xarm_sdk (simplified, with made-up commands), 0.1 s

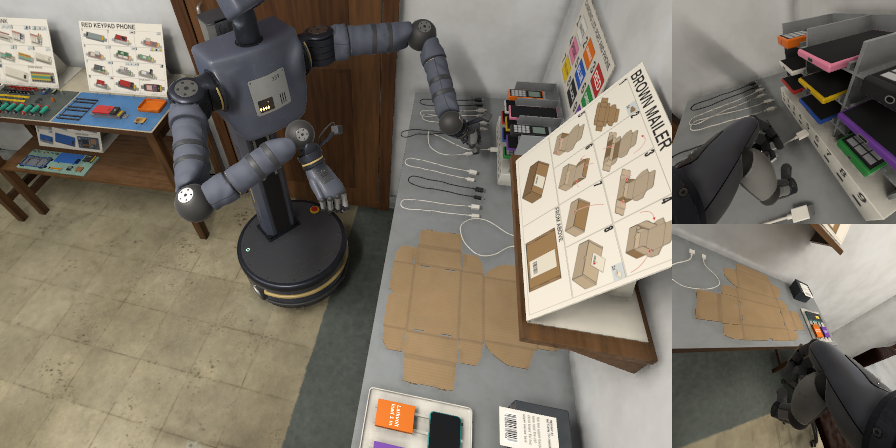R 504 -58 969, 0 0 -100, 100 0 0, 12, tips 17 28 106, 17 66 108, 6 44 74, -10 40 66, -22 39 60. L 518 553 842, 40 27 -88, 56 -83 1, 12, tips 17 -28 106, 17 -67 108, 7 -43 74, -10 -40 66, -21 -39 59. Base. Camera 1133 -464 1804, -54 34 -77, 60 80 -6
right.set_servo_cartesian([504.2, -58.2, 968.9, -180.0, 0.0, 90.0])
right.set_gripper_position(107)
right.move_thumb(17.1, 27.8, 106.5)
right.move_index(17.3, 66.2, 107.5)
right.move_middle(6.3, 43.6, 73.9)
right.move_ring(-9.9, 39.9, 66.0)
right.move_little(-21.7, 39.0, 59.5)
left.set_servo_cartesian([517.8, 553.3, 841.9, 179.6, -28.8, 34.6])
left.set_gripper_position(110)
left.move_thumb(17.0, -27.5, 106.3)
left.move_index(17.2, -66.9, 107.7)
left.move_middle(6.5, -43.1, 74.4)
left.move_ring(-9.9, -40.2, 66.1)
left.move_little(-21.1, -39.4, 59.4)
base.move(0.0, 0.0, 0.0)

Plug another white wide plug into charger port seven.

right.set_servo_cartesian([504.4, -58.0, 968.8, -180.0, 0.0, 90.0])
right.set_gripper_position(110)
right.move_thumb(16.7, 27.0, 106.3)
right.move_index(16.9, 66.2, 107.5)
right.move_middle(6.0, 43.8, 73.3)
right.move_ring(-10.0, 39.9, 66.1)
right.move_little(-21.1, 39.0, 58.8)
left.set_servo_cartesian([526.7, 505.5, 831.9, 179.8, -30.3, 30.0])
left.set_gripper_position(112)
left.move_thumb(16.4, -27.3, 106.4)
left.move_index(17.1, -66.7, 107.7)
left.move_middle(6.5, -43.2, 74.6)
left.move_ring(-9.9, -40.1, 65.5)
left.move_little(-20.9, -39.5, 59.5)
